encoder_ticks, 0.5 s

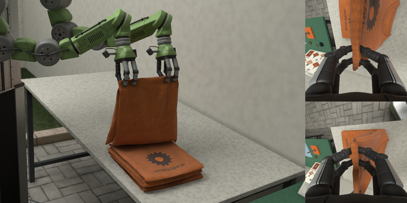R joints -35 9 64 50 95 150 0, 546 17 343, 30 -23 -93, -73 57 -37, 3, tips 18 -11 145, 18 9 144, -18 9 144, -18 -11 145. L joints 3 18 59 41 59 -126 8, 666 171 344, 30 -23 -93, -73 57 -38, 4, tips 19 10 145, 18 -10 146, -18 -10 145, -18 9 145. Torso joints 841. Base. Camera 1107 -1253 775, -32 89 -34, 93 36 8
1650,2145,2774,2619,3128,3759,2045,3,18,-11,145,18,9,144,-18,9,144,-18,-11,145,2087,2249,2724,2519,2721,614,2137,4,19,10,145,18,-10,146,-18,-10,145,-18,9,145,841,0,0,2048

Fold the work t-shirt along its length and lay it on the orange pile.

1672,2154,2715,2652,3183,3721,2072,0,18,11,133,18,-22,125,-18,-20,126,-18,20,126,2073,2273,2677,2507,2679,652,2120,0,18,-12,133,18,22,125,-18,22,126,-18,-23,125,841,0,0,2048
